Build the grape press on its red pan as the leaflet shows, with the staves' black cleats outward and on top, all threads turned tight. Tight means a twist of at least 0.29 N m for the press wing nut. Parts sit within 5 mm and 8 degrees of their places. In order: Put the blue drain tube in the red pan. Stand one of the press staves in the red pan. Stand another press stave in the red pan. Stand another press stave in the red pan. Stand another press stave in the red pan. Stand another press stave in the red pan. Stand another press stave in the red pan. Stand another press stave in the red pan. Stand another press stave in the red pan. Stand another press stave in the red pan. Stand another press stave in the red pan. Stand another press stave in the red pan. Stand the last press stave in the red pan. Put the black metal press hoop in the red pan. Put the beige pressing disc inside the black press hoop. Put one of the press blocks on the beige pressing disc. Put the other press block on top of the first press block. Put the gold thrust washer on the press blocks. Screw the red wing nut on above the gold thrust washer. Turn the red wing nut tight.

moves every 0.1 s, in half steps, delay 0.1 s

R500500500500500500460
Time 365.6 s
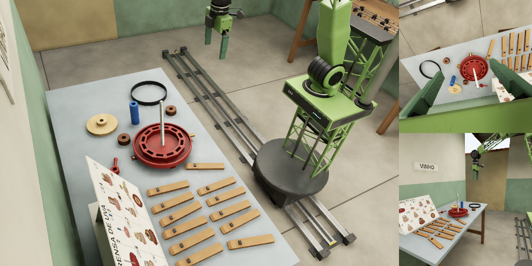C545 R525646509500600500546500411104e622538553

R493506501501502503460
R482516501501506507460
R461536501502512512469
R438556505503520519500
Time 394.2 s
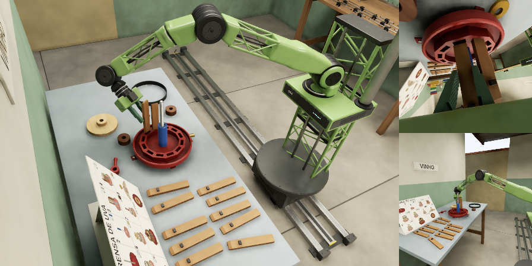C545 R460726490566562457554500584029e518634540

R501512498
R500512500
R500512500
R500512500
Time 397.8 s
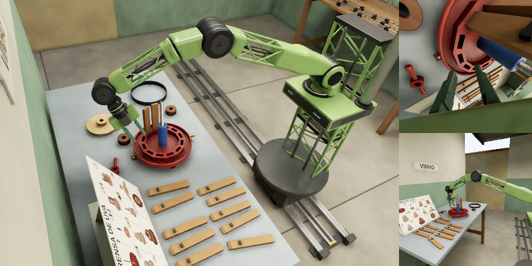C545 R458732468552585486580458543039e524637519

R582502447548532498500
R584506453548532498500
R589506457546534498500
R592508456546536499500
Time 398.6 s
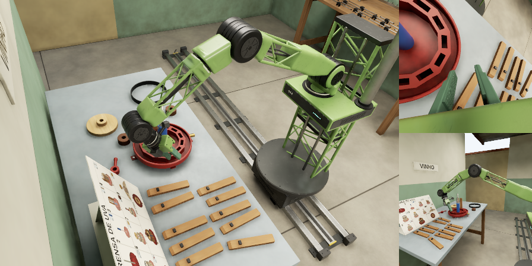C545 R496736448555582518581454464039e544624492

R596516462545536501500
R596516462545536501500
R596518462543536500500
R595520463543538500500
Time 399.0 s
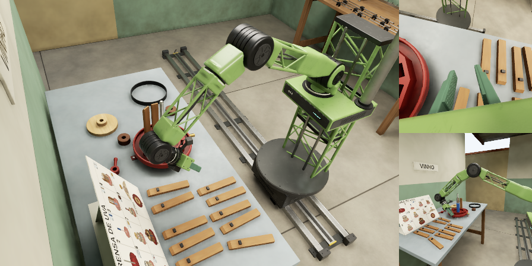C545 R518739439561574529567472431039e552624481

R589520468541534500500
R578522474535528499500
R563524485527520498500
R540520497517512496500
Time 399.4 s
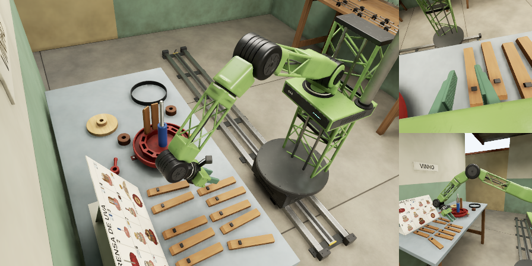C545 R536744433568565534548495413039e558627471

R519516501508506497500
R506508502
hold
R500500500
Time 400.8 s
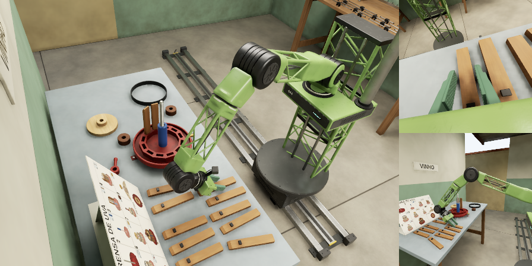C545 R542755434570561536545500411039e557634467

hold
R500500500
hold
hold
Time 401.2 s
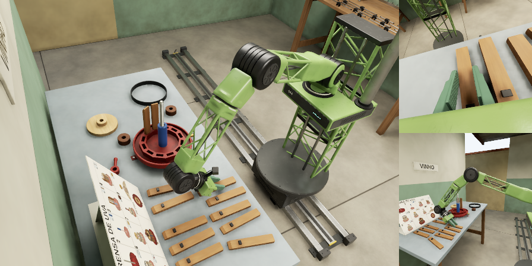C545 R543755434570561536545500411029e557634467

hold
R500494500
R500478500
R490460502496496500500
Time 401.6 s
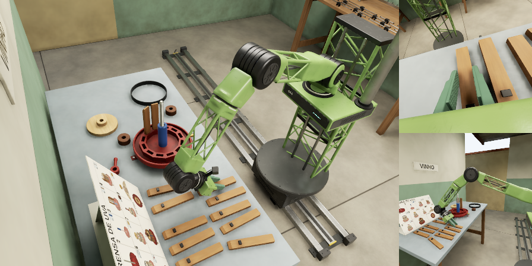C545 R543754434570561536545500411029e557634467

R469444507481484499500
R448440515469472496500
R434448525462464493500
R426460528456458491500
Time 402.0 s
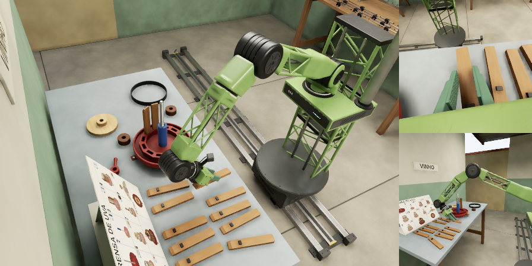C545 R535742436566566535558485420029e558626471

R423466529456456491500
R421466528456456491500
R421466528456454492500
R422468526456454492500
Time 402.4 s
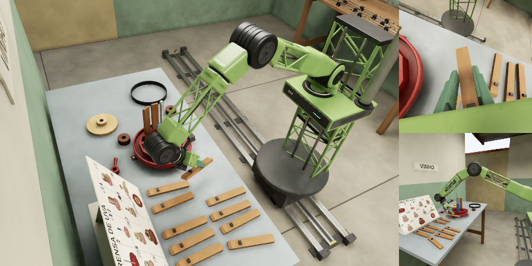C545 R518735443560573533577458453029e554622480

R424468527456456492500
R422472526454456492500
R422474526454456492500
R424478527456456492500
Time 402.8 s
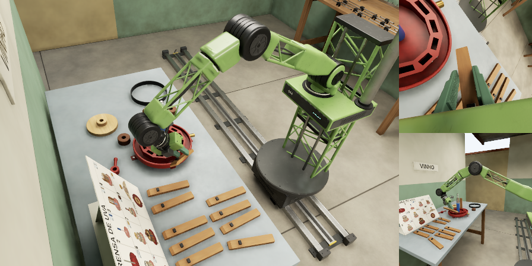C545 R500728448555580526583444498029e549620488

R424482527456456492500
R423484529455454494500
R424488532454454496500
R425490534457454495500
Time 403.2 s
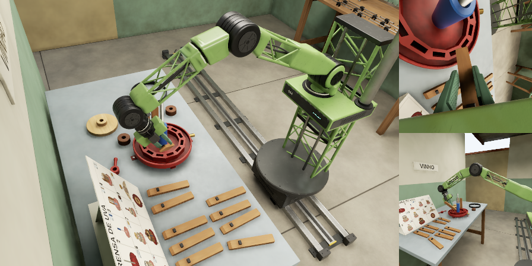C545 R484724455552584516573447544029e542622497

R428492539457454495500
R429494542457454495500
R431492547457454495500
R434496551457452493500
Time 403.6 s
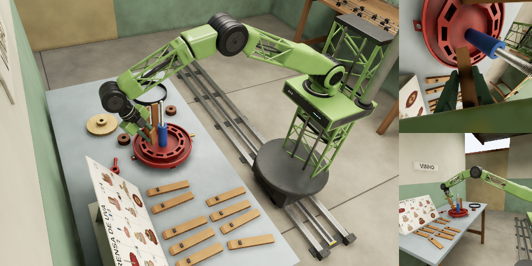C545 R468722463551586505549466580029e534627506

R436496556458452491500
R444500557461456490500
R461508553465462490500
R482512543474472489500
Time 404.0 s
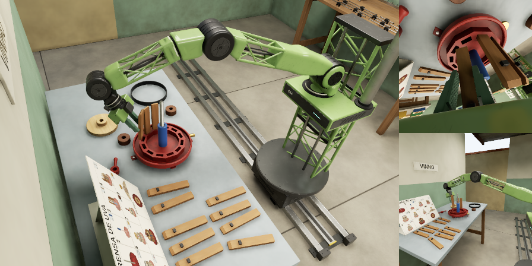C545 R455722475556583498516491598029e524638516

R502516527487484490500
R510514513497492492500
R507506503
hold
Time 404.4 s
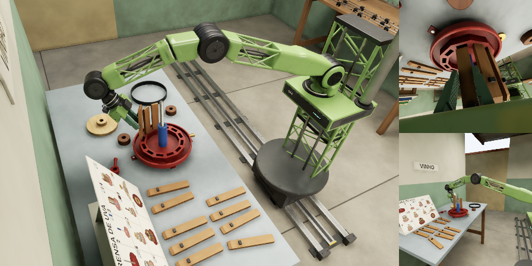C545 R455724480562579497505500600029e520644520

hold
hold
R504502500
R506506500
R506508500
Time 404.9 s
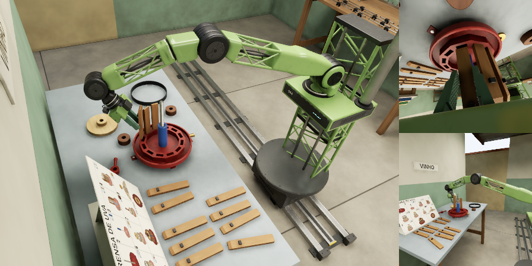C545 R455725480562579497505500600029e521644520

R506510500
R504510500
R501510498
R500512500
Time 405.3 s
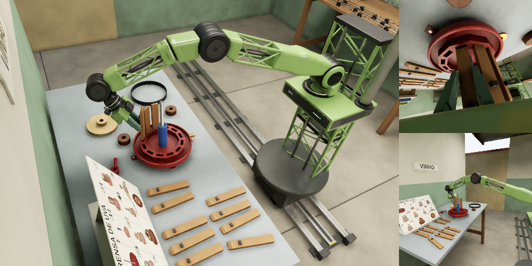C545 R456727480562579497505500600029e521643520

R500512500
R500510500
R500512500
R500510500
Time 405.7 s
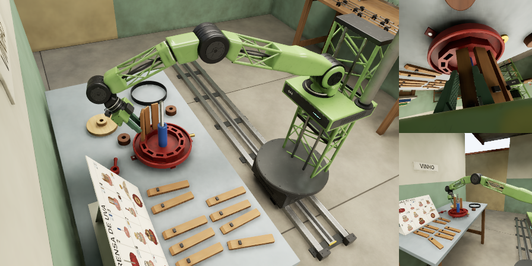C545 R456729480562579497505500600029e520644520

R500512500
R500512500
R500512500
R500512500
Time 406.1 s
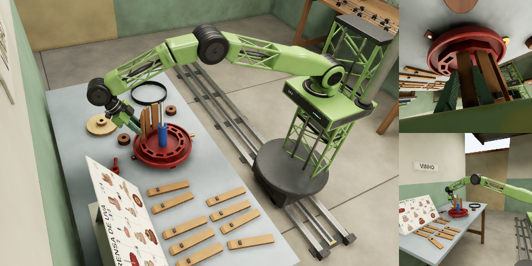C545 R456732480562579497505500600029e520645520

R500512500
R500510500
R500506500
hold
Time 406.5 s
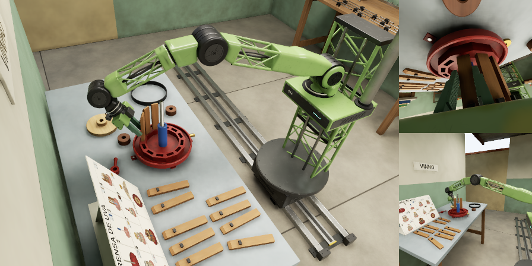C545 R456734480562579497505500600029e520646520

hold
R500500500500500500500
hold
hold
hold
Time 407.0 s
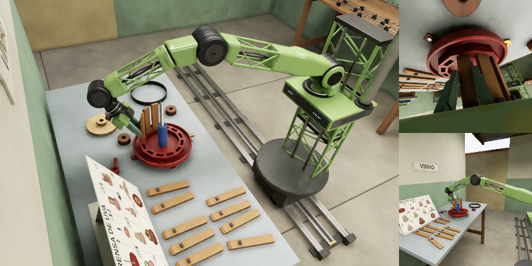C545 R456734480562578497505500600029e520647520

R500502500500500500510
R500502500500500500506
R500504500
hold
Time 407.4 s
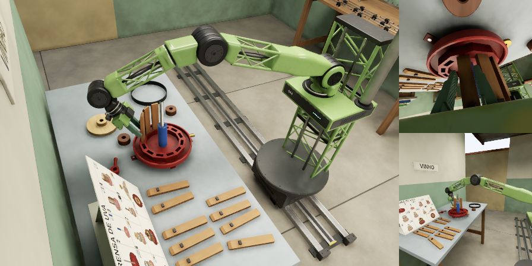C545 R456734480562578497505500600035e520647520

hold
R500498500
R497492501
R488480502
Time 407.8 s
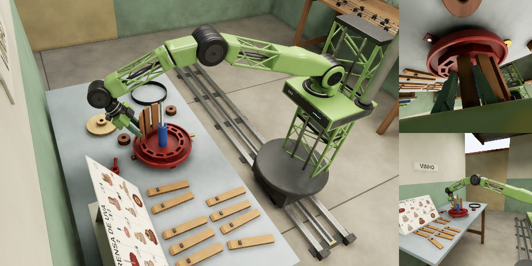C545 R456734480562578497505500600035e520647520

R478472495501504503500
R461468480507510509500
R458474461517518516500
R480496438530532517500
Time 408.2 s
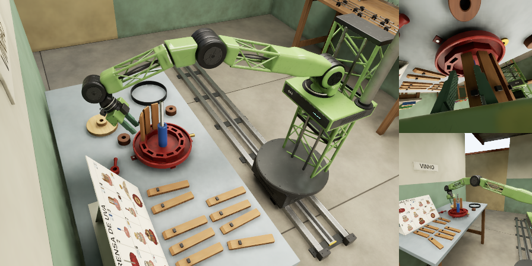C545 R450728478558581497510496599035e519650519

R511514427540544514504
R538518429545548512500
R557516439546548510500
R573512448546546508500
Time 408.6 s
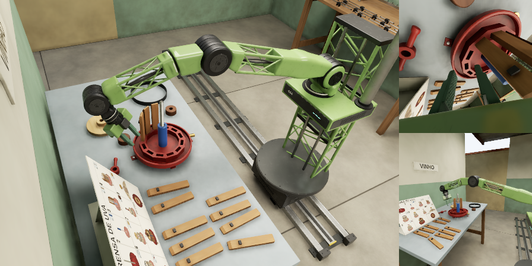C545 R454731463550586506542470586039e523650508

R584512454547546506500
R591512457547546506500
R593510458546546508500
R595512459546546508500
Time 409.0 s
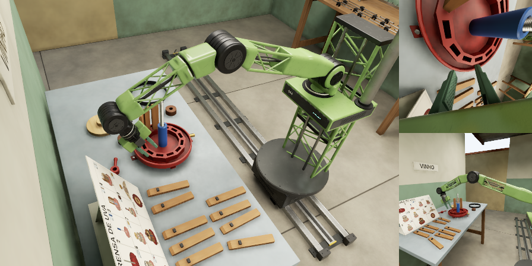C545 R473733453549585519569449551039e533639497

R593512458545546506500
R594512456545546506500
R592512456547546506500
R594510456547546506500
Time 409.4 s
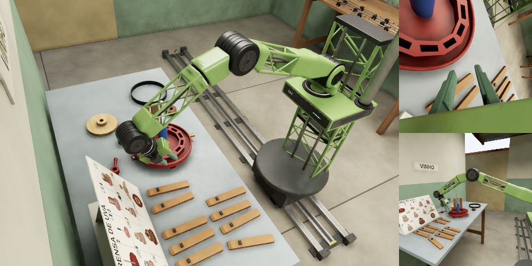C545 R493736444553579530582443505039e543634486

R594512456547546506500
R596512457547546506500
R597512458547546506500
R596512457547546506500
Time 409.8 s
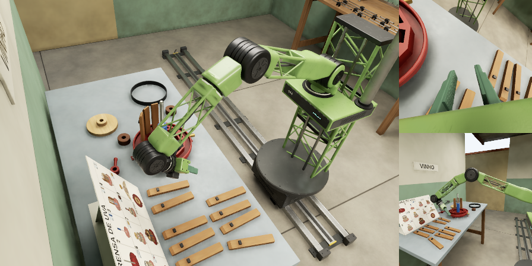C545 R514739434561570537578454457039e550634475

R596512455547546506500
R596514455547546506500
R594514456544544508500
R582518464541536506500
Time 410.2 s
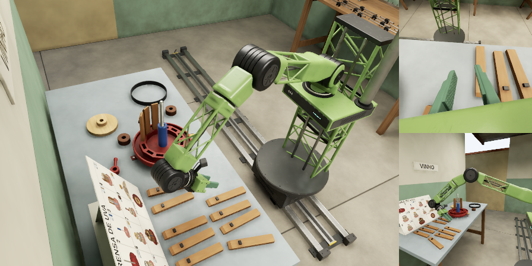C545 R535742425570560538559480421039e557635467

R568522476534528501500
R545522490520518498500
R524516499510508498500
R508506501
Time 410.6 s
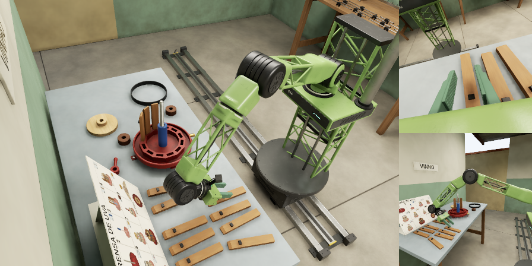C545 R548746421576553537544499410039e562638461

R502504501
R499500502500500500500
hold
R500504500
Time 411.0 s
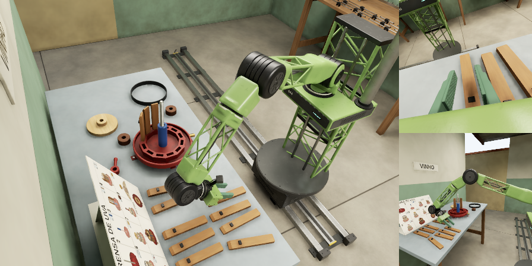C545 R549747421577553537543500410039e562638461

R505514504
R508526506
R510530506
R508526506
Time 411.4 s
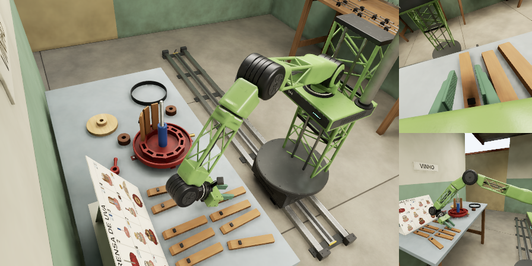C545 R550750421577553537543500410039e561639460

R507520505
R504514502
R502508501
R502504501499500502476
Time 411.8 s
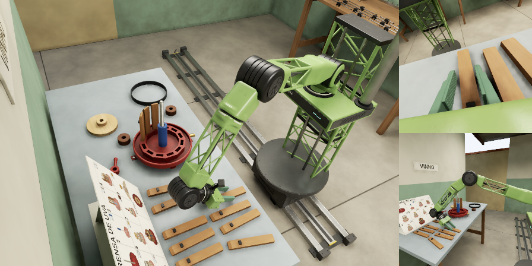C545 R551754422577553537543500410039e561641459

hold
hold
hold
hold
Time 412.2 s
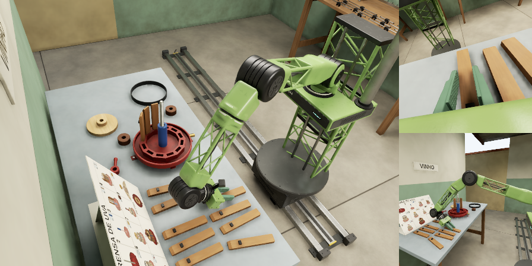C545 R552754422576553537543500410029e561641459

hold
R500494500
R500480500
R496460500496498498500
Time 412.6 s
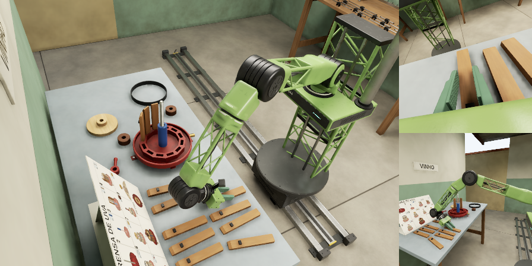C545 R552754422576553537543500410029e561641459

R481442499483490495500
R466436499468480493500
R456446501457472489500
R454460502454468485500
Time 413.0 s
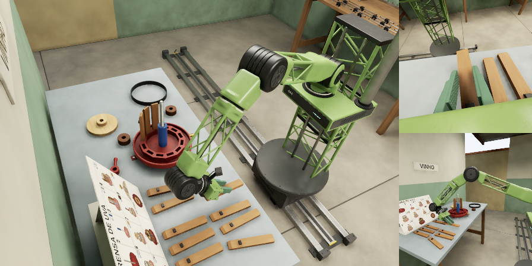C545 R546742422574557535552483416029e562633463

R457470504458470487500
R464476503465474490500
R475484503475482492500
R487492501487490495500
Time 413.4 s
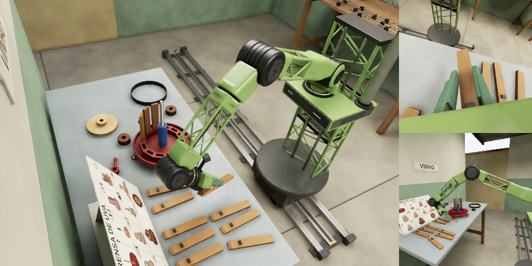C545 R538735423572560534565456438029e560630467

R496496500494496498500
hold
R500500500
hold
B500499500
B500493502
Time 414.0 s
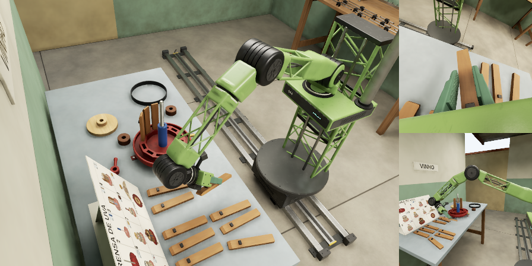C545 R537735423573560533566452442029e559630467

B500482504
B500471506
B499461508
B499453510
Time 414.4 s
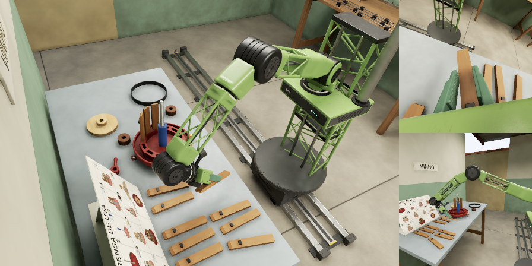C545 R535735427572560534567453443029e557630472

B499446511
B498441512
B498439513
B497438514
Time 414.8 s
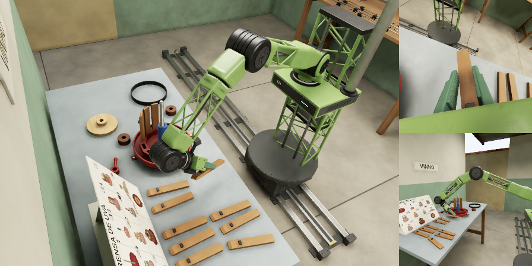C545 R530735443571560536568452445029e551630488

B496440513
B496443512
B496448511
B497455510
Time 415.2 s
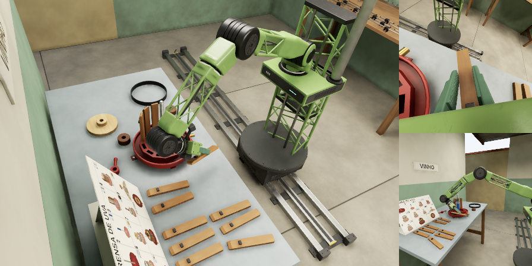C545 R525735461570560539571452448029e544630507

B497465508
B497475505
B498485503
hold
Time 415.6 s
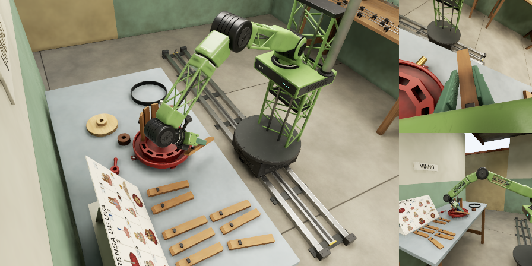C545 R522734472569560541572452449029e539630519

hold
hold
hold
hold
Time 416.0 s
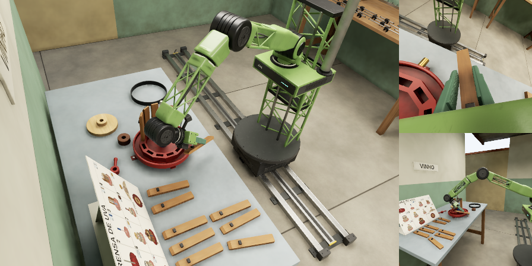C545 R521735473569560541572452449029e539630520

hold
R493496496495494497500
R481490492487484495500
R465484485477470492500
R452478479467460489500
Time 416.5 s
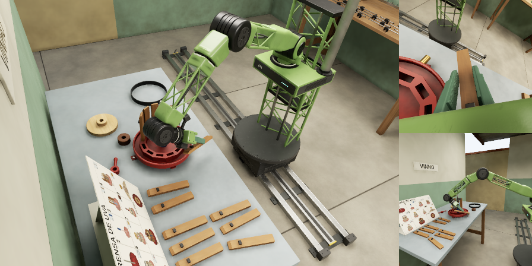C545 R519734472567561542574449456029e539631520

R443476476462454486500
R440476476460452485500
R440478476459450487500
R440482476459450487500
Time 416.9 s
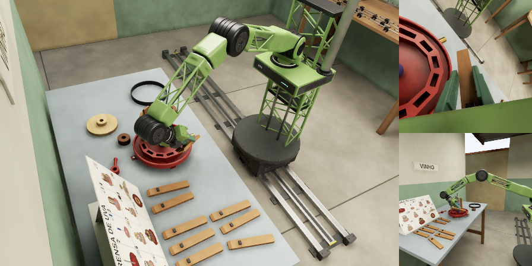C545 R508728467559567545576435497029e537636518

R440484476459452487500
R439488478458452486500
R439486483458452486500
R438488484458452486500
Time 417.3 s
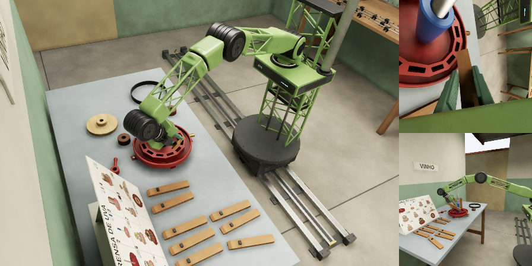C545 R494725462550575543561434544029e535641518

R434490487458452486500
R434490491458452489500
R435494498460450490500
R435498506460448490500
